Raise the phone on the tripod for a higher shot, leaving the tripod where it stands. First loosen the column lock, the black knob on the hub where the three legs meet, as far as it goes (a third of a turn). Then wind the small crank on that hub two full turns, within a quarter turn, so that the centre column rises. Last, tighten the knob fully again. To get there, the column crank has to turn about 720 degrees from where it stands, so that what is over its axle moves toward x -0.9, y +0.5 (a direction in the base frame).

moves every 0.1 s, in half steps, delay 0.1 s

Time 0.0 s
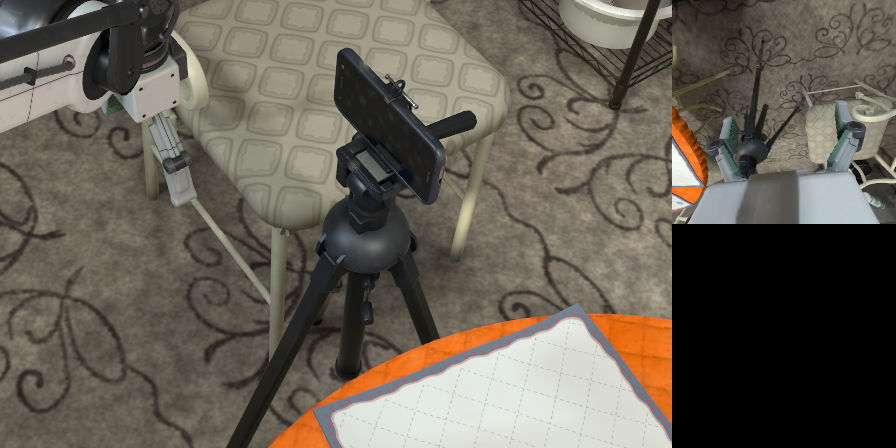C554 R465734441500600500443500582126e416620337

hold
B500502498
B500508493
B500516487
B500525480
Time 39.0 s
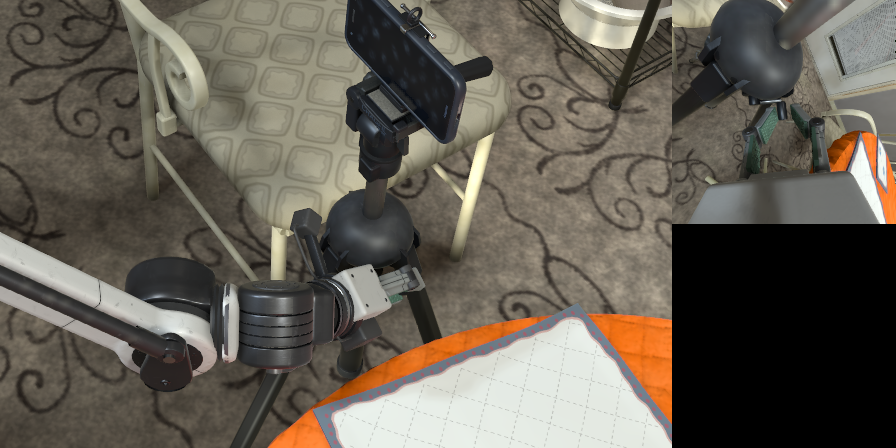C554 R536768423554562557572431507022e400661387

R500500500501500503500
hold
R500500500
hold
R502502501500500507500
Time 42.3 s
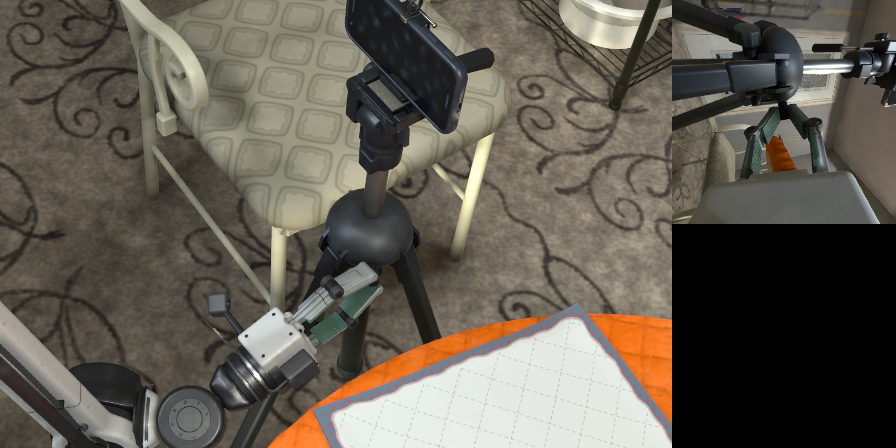C554 R526765423576472559467406498017e421684386

hold
hold
hold
hold
R521500503500498516500
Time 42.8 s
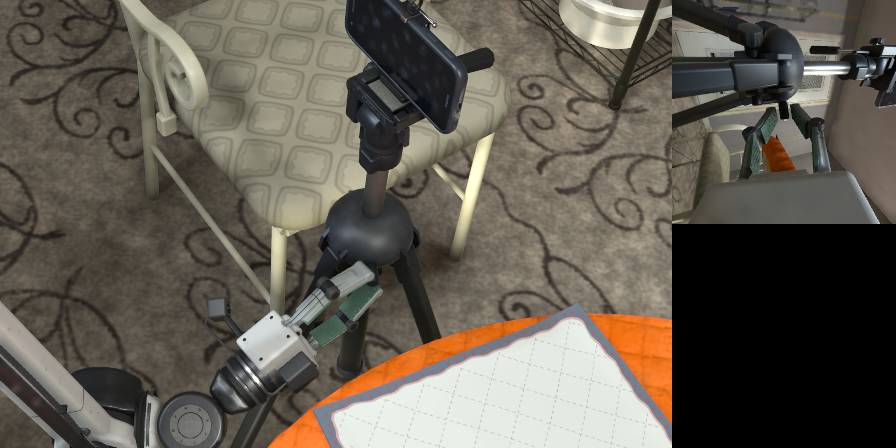C554 R525765423575471559465406498022e421685386

R539500505498498531500
R535504504498500531500
R513510501498500522500
R489514498498500515500
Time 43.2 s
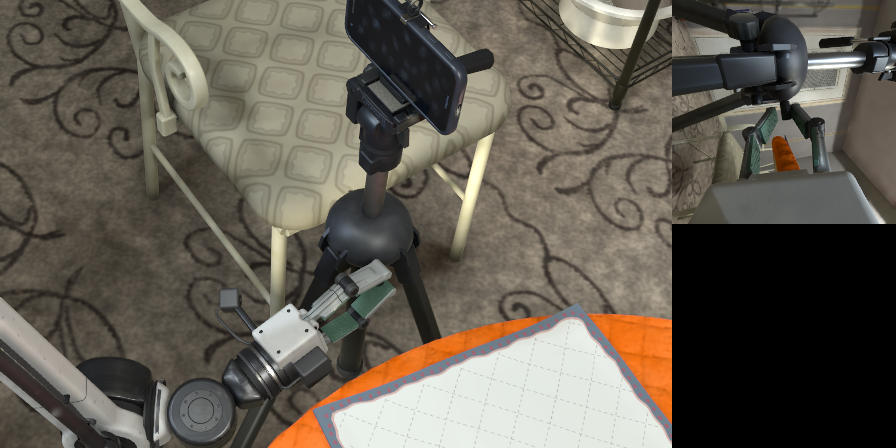C554 R531765423578483560480402499023e418680386

R473516498499500513500
R460522497497500512500
R455530497496500511500
R469528498495500509500
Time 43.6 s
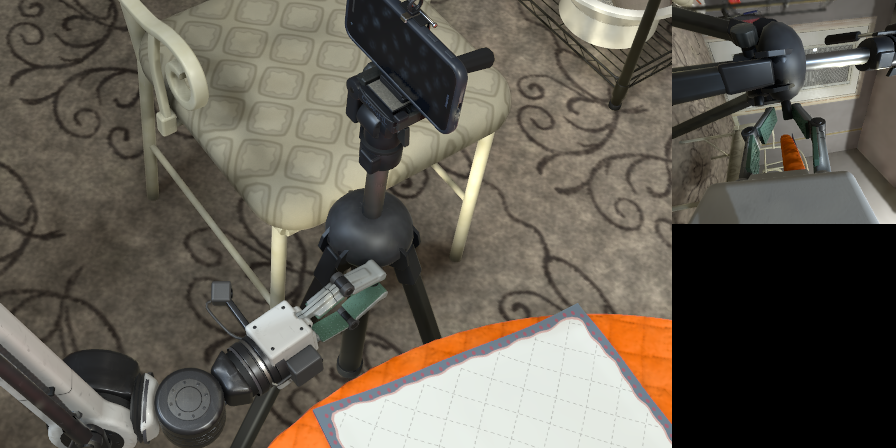C554 R525766423579489560487401498025e415677386

R488524500496500507507
hold
hold
hold
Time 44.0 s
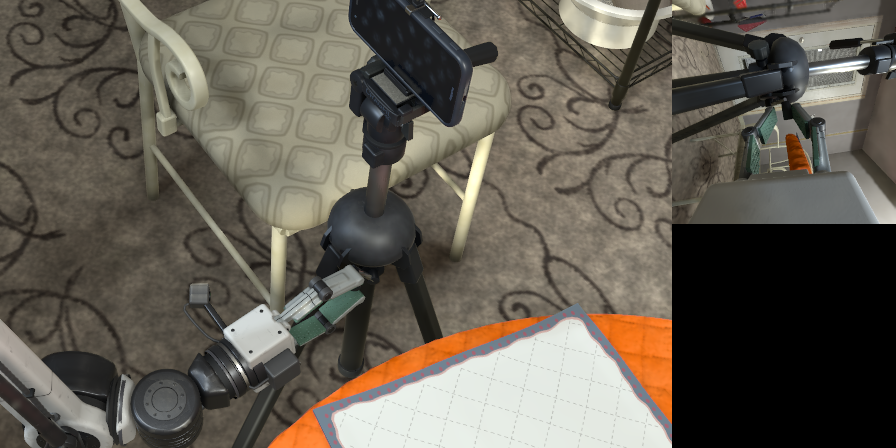C554 R522768423579491561490401499024e415676386

hold
hold
hold
hold
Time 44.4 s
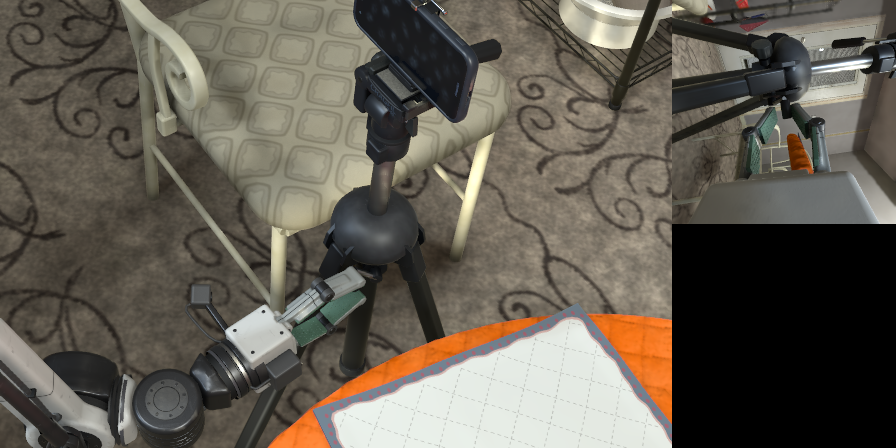C554 R522769423579492560491400499023e415676386

R502502501
R498498503
R496496502
R496494502
hold
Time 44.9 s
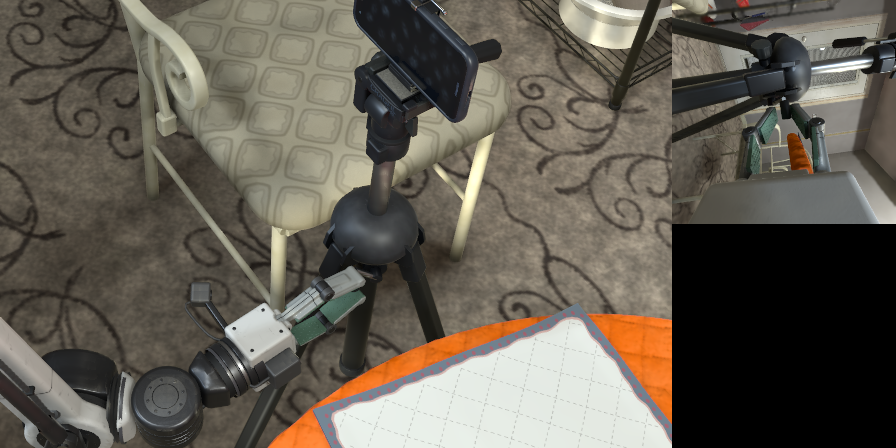C554 R522769423580493560491400500022e414675386

hold
hold
R508498502498500499500
R513498501
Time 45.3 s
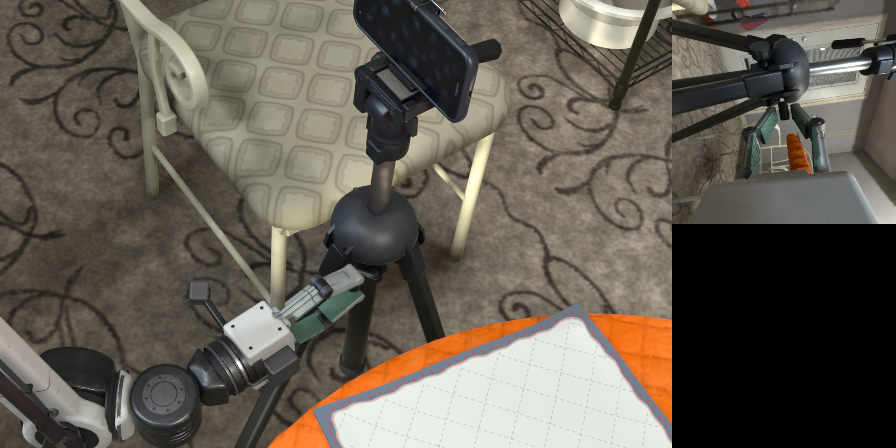C554 R522768423580493560491400500022e414675386

R513502501
R505508499499502502500
R496514500500502504500
R488518500500500504500
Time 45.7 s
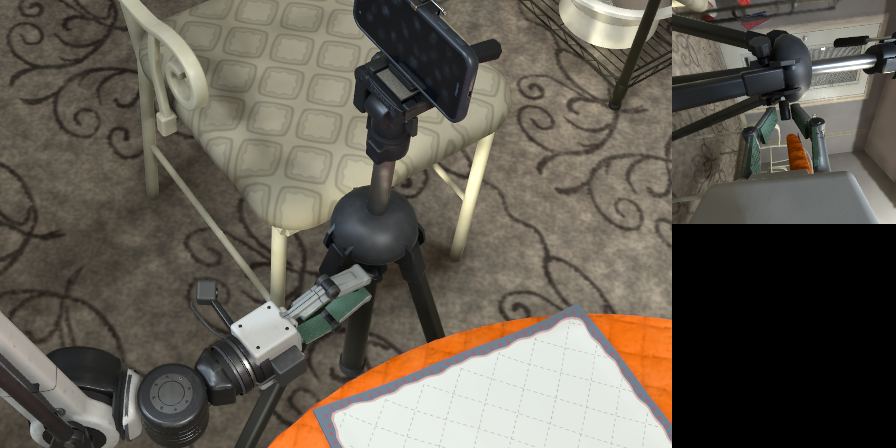C554 R523769423580494559492400501022e414675386

R487524499499500506500
R487530499499500506500
R489532498499500509500
R494534499499500509500
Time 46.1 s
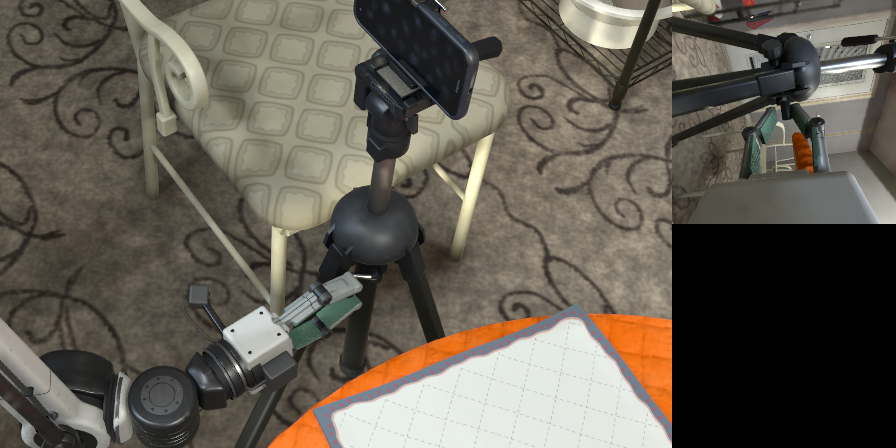C554 R521774423580497560496400501022e416677386

R500534500498500508500
R504532500499500506500
R509530501499500506500
R513526501499500509500
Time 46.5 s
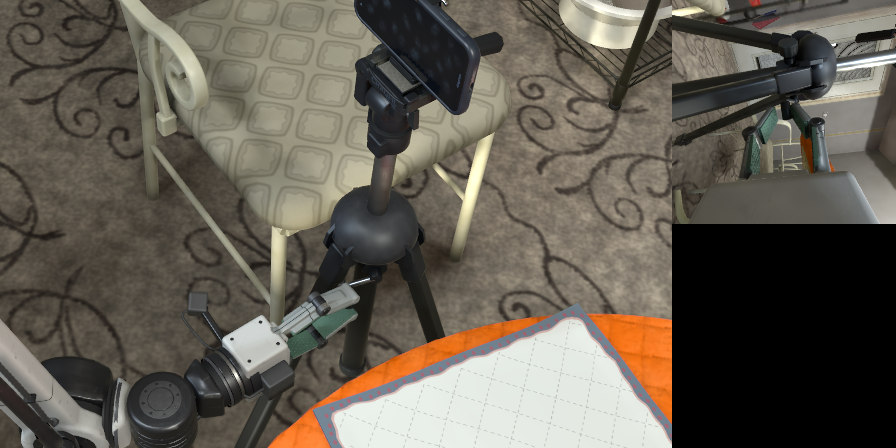C554 R521779423580500560500400501022e418680386

R515522502499500509500
R515518502498500508500
R515514502498500508500
R513512501498500508500
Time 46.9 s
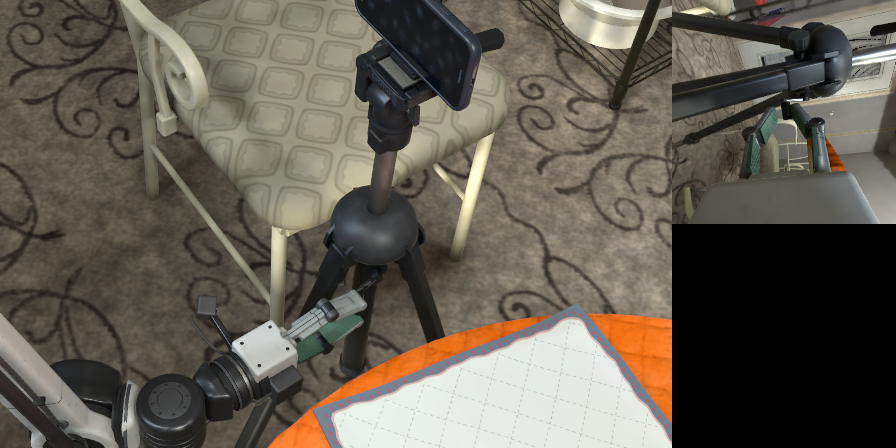C554 R524782423580504560504400502022e418681386

hold
R506506501
hold
hold
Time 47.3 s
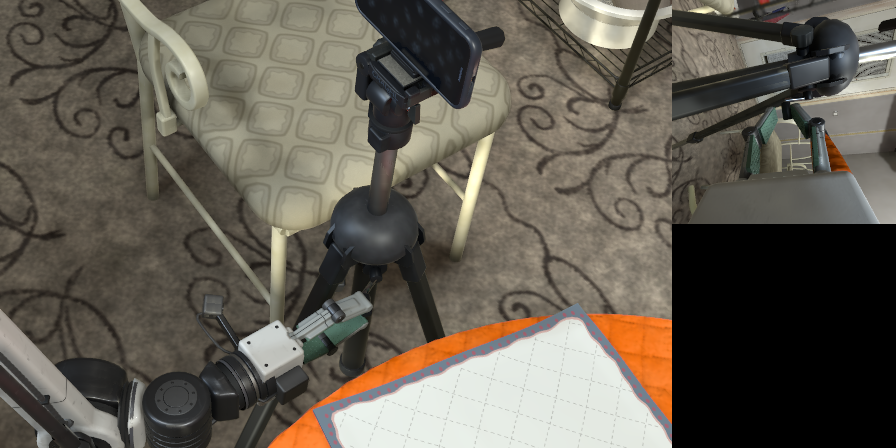C554 R525783423580506560506400502023e418681386

hold
R500498500499500502514
R500492500501500503500
R494490494499500509500
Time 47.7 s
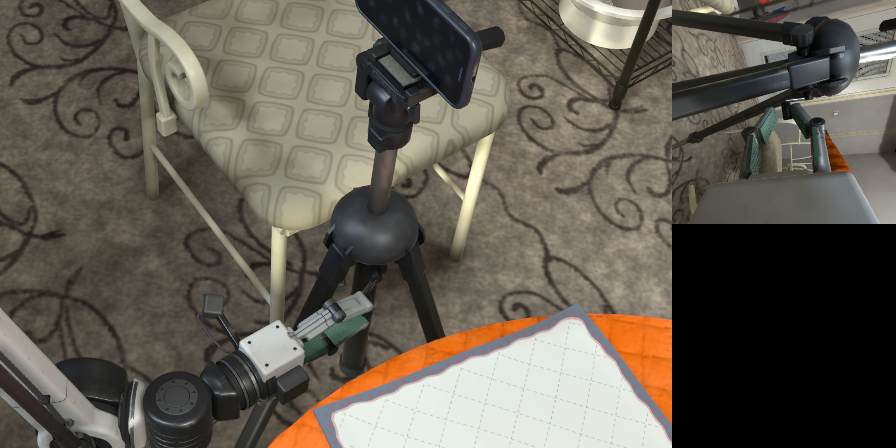C554 R525782423580507560507400502033e418680386

R485490486496500514500
R473488479484504516500
R465484477470506512500
R458480480460506509500
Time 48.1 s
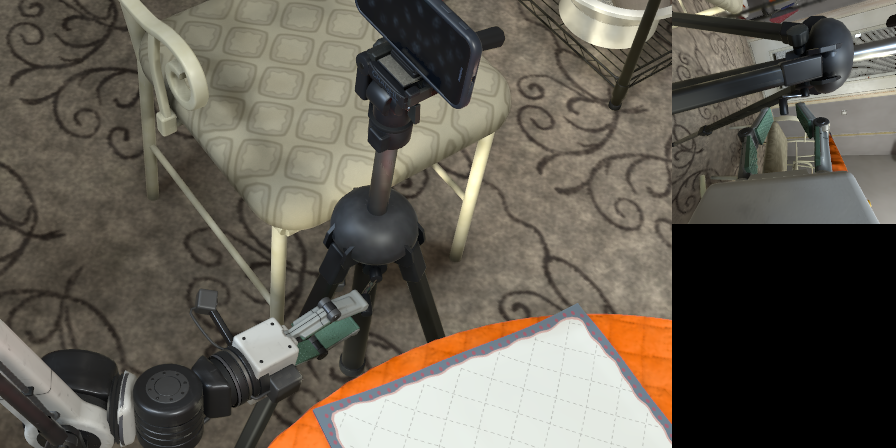C554 R521780420580518557515402511037e411671385

R459480483455506508500
R460480488456506507500
R460480493456506507500
R462480498456504504500
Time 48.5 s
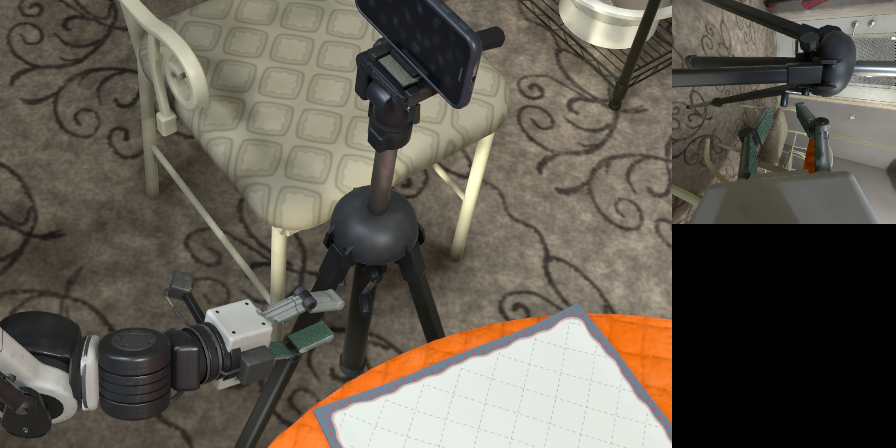C554 R513776418581536546520409536037e398659388

R463480504456504504500
R467482508454502503500
R470482512455502501500
R472484516455502501500
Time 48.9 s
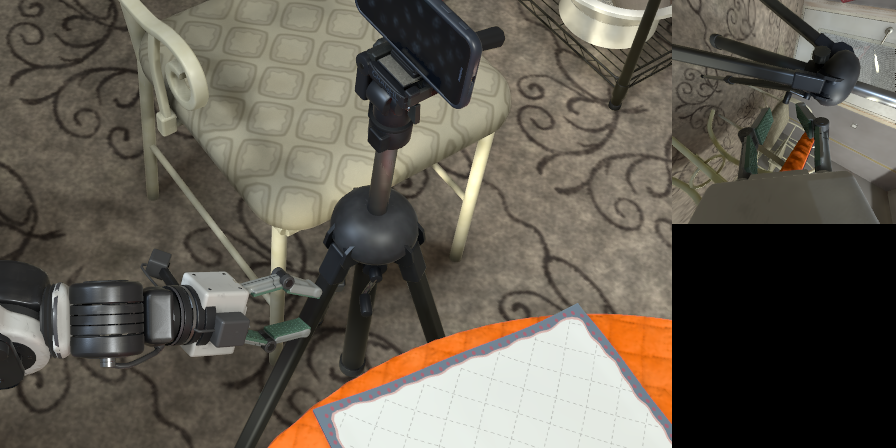C554 R507773419580550533522424560037e385650392

R472484520456502500500
R475484522454502499500
R476486525454500499500
R481488528455500497500
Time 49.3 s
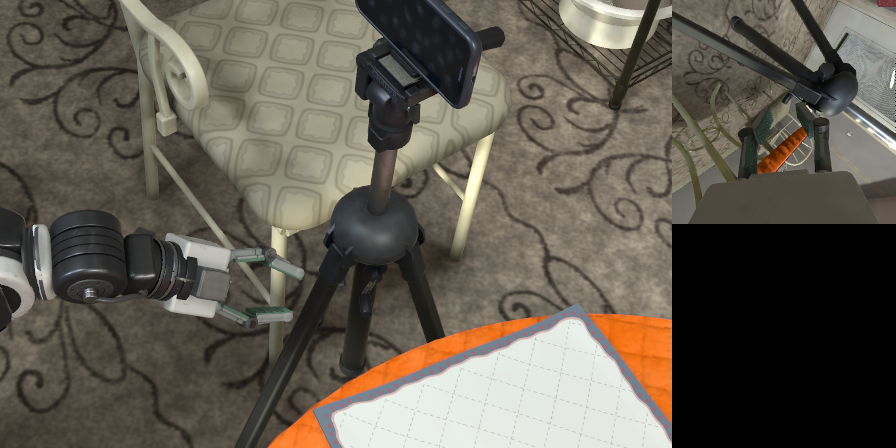C554 R502770423581556517523444579037e377646397

R483488529456500495500
R486490531455500494500
R488492532455500494500
R491492534456500492500
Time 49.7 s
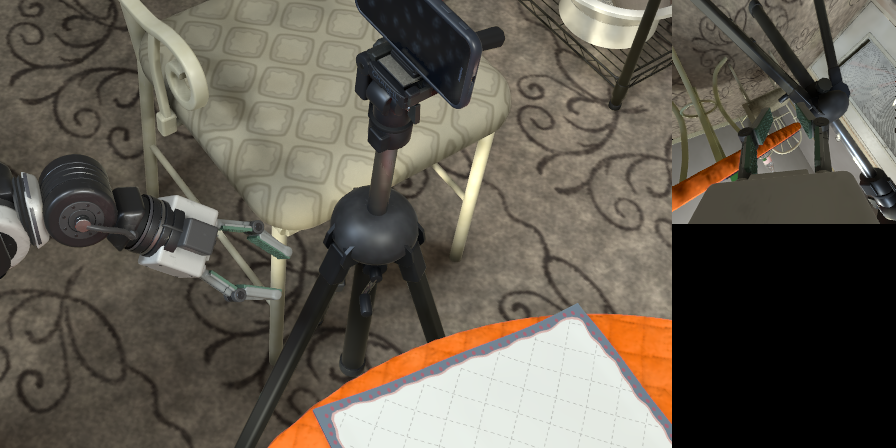C554 R499768429583556501521467592037e373645402

R496494535456500492500
R498496534456500492500
R500498535457502491500
R503500534458502489500
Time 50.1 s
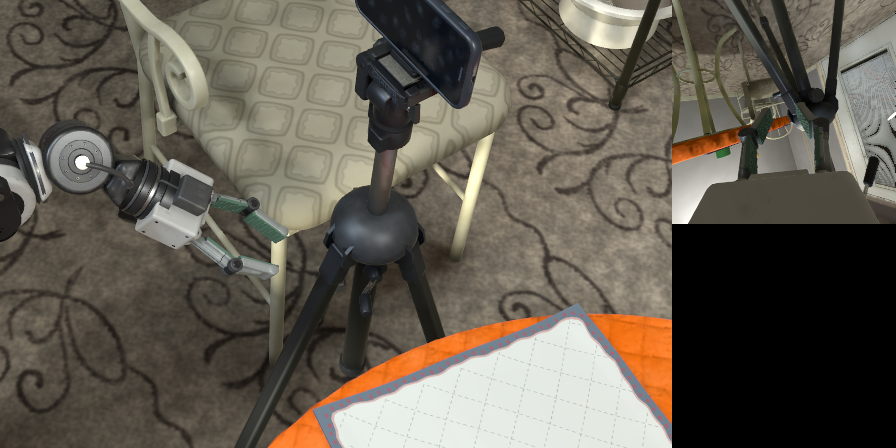C554 R498767435585550486520493598037e375647410

R507502535456502488500
R510504534456502488500
R515506534457502486500
R518510532457502486500
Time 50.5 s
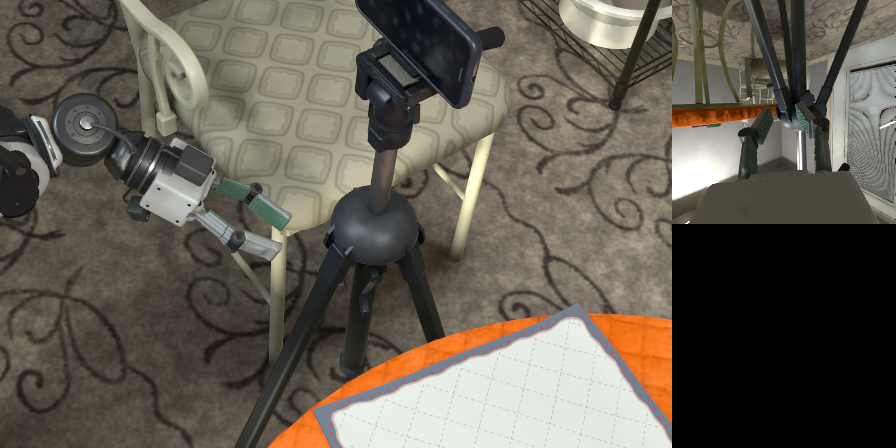C554 R500768442589538473521519596037e382654420

R520512528458504484500
R524514526458504484500
R528516524459504483500
R532518521459506483500
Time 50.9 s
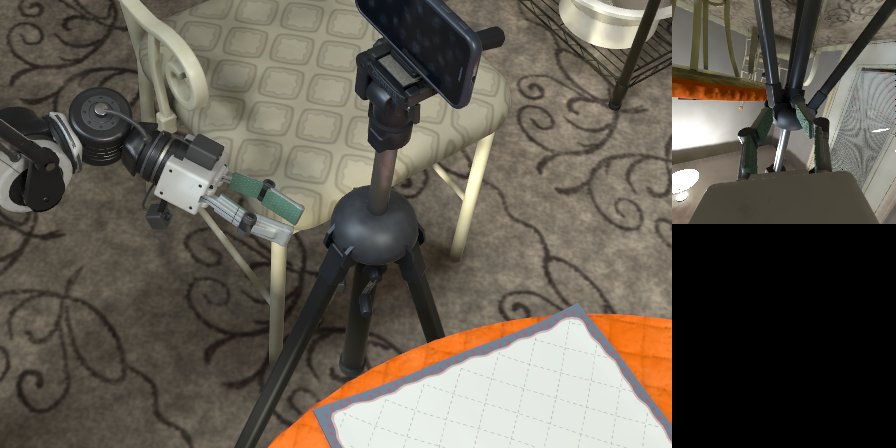C554 R504770447591520463526541587037e391665430

R533518519461506484500
R531518514467506485500
R525514508477504488500
R516508505486504492500
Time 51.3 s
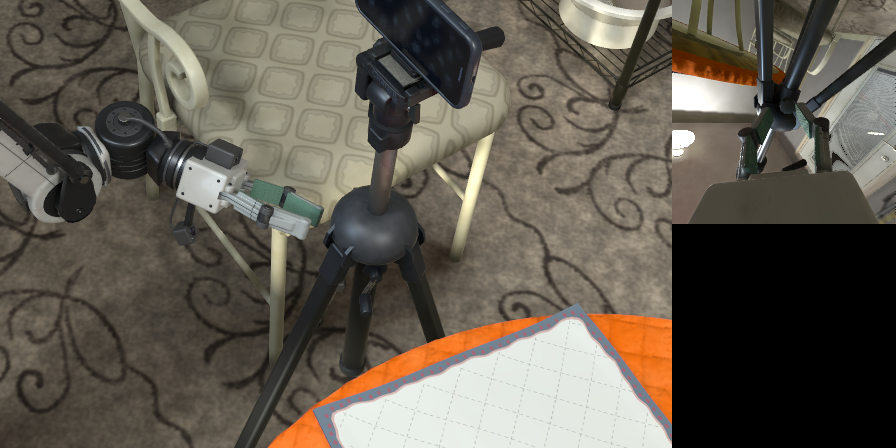C554 R510773449591503458534556576037e399677437

R506504501495502497500
hold
hold
hold
R510498494
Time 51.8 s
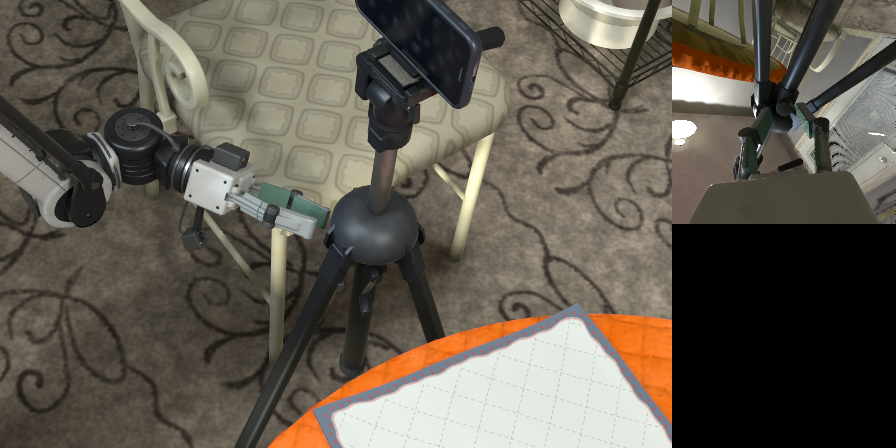C554 R511774450590501457535557574037e400679438

R523498488
R527500486
R522500490
R512500495
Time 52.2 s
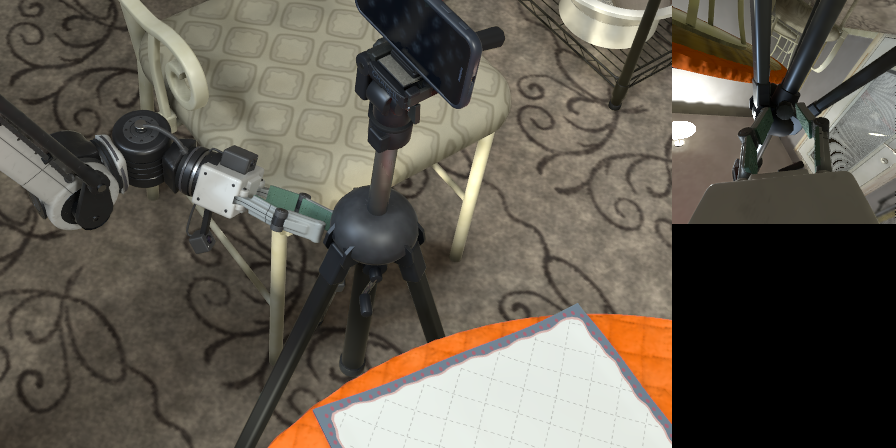C554 R515774448590501457535557574037e402680436

hold
R501500498
R501500498500500500479
hold
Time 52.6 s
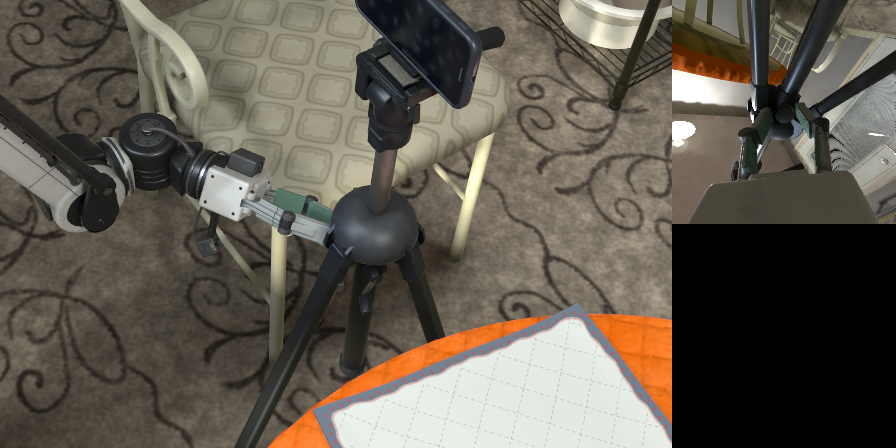C554 R516774447590501457535557574037e402680436

R500500500
hold
hold
hold
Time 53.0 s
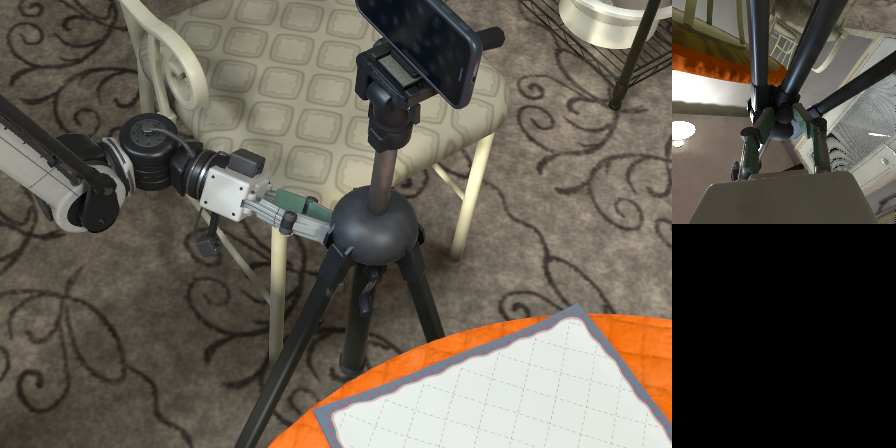C554 R516774447590501457535557574028e402680436

R500498500506500497500
R500500500539500481500
R499500502578500463500
R501500503604502450500
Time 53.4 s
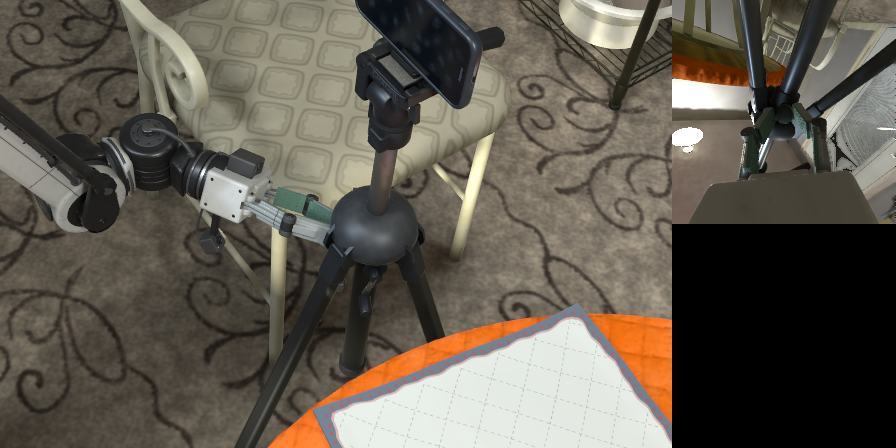C554 R516774447590501457540536584028e402680436

R501500503612502445500
R501498503602502449500
R501498503589502455500
R499498502571502466500
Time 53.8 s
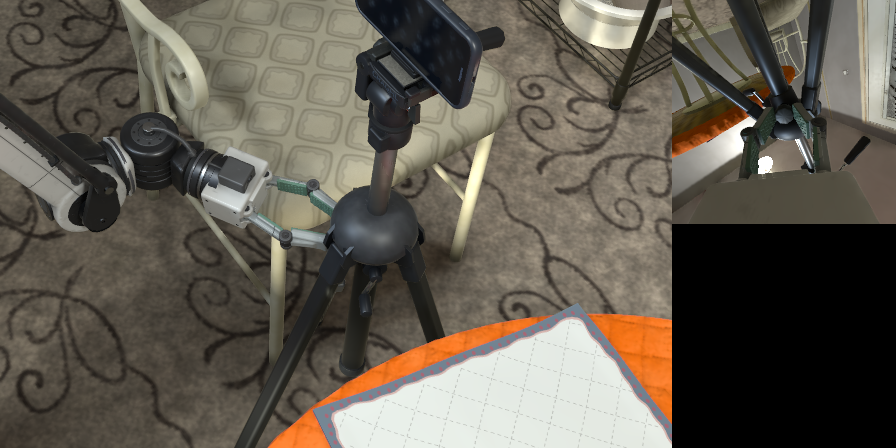C554 R516774448590501457541466585028e402680436

R499498502555502474500
R500498500532502484500
R500500500517500491500
hold
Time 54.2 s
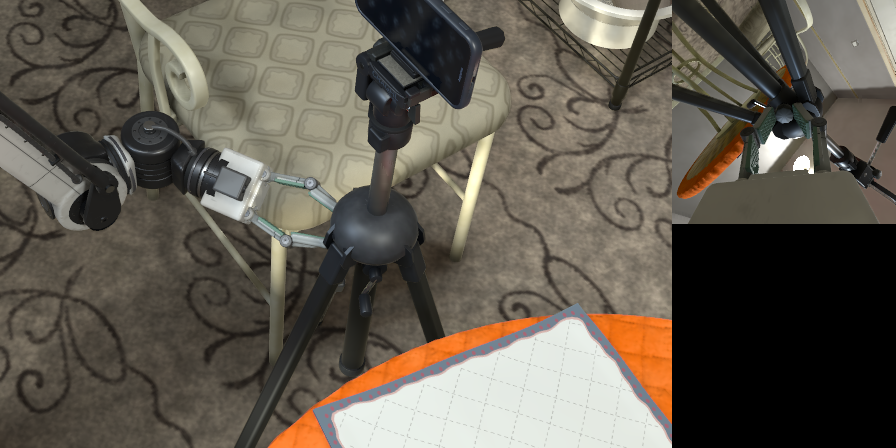C554 R516774448590501457536445575028e402680436

hold
hold
R500500500508500495510
R500500500508500495509
R500500500506500497500
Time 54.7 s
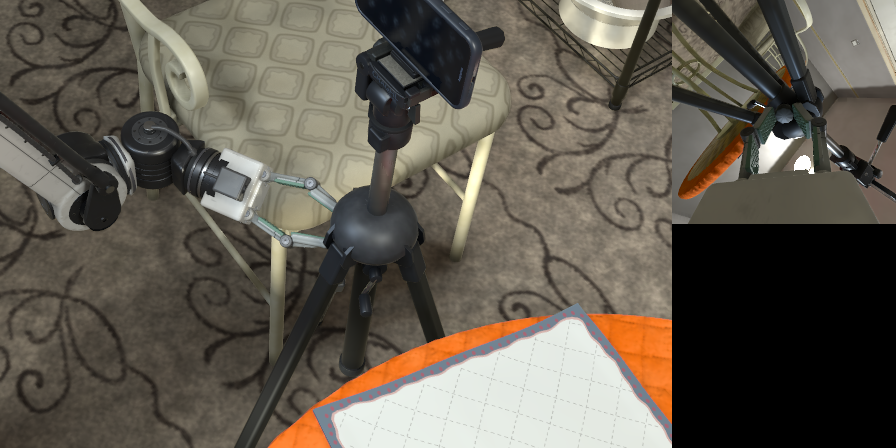C554 R516774448590500457536443574034e403680437

R500498500
R494498503
R481498509
R461500519500500500523
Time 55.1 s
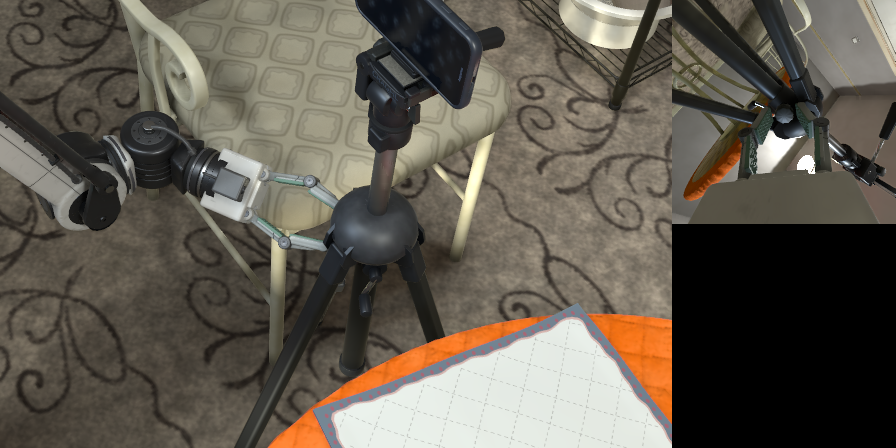C554 R515774448590501457535441573037e402680437

R438500531
R425500537
R422500537
R439500529
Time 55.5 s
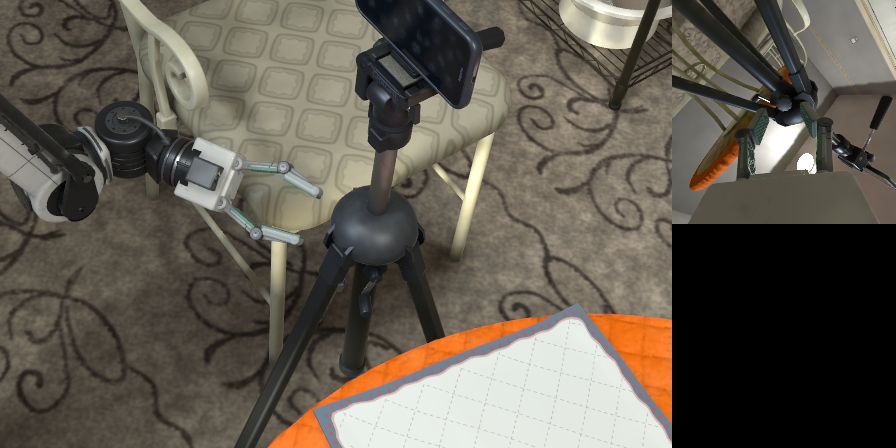C554 R504774454590501457535442573060e396678442

hold
R490500506
hold
hold
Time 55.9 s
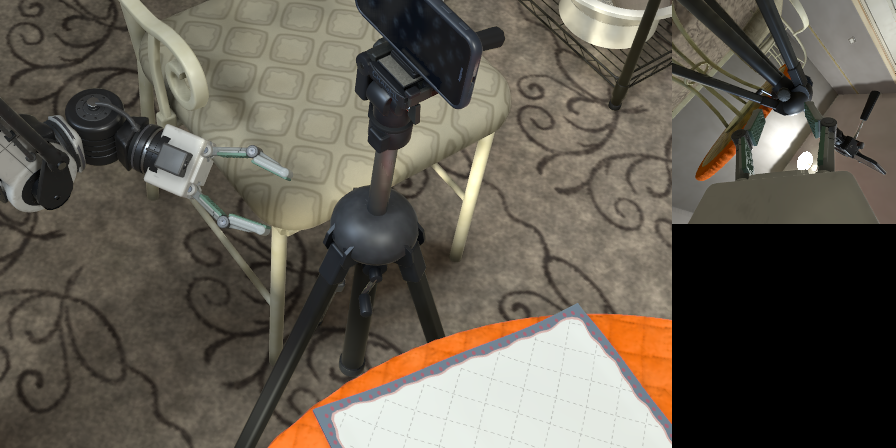C554 R498774457590501457535442573060e394677443

hold
hold
hold
hold
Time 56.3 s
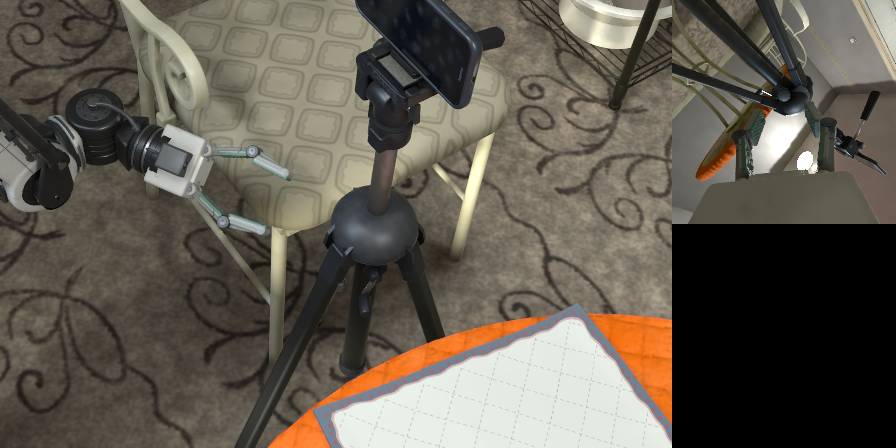C554 R498774457590501457535442573060e394677443

hold
hold
hold
hold
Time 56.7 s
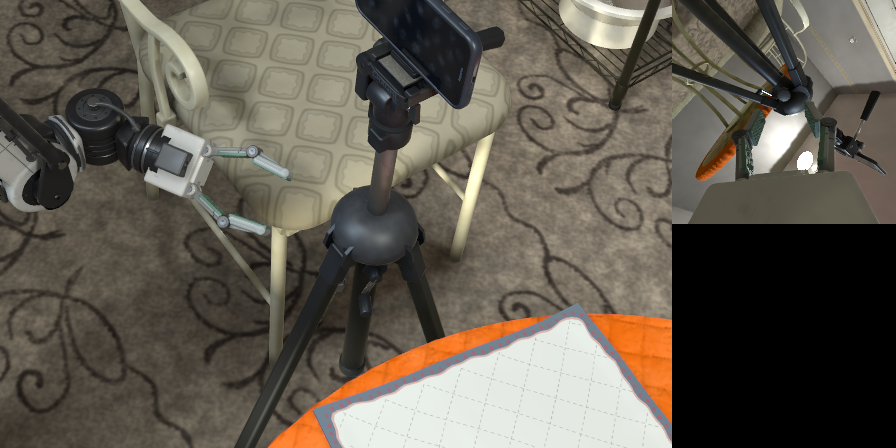C554 R498774457590501457535442573060e394677443

done
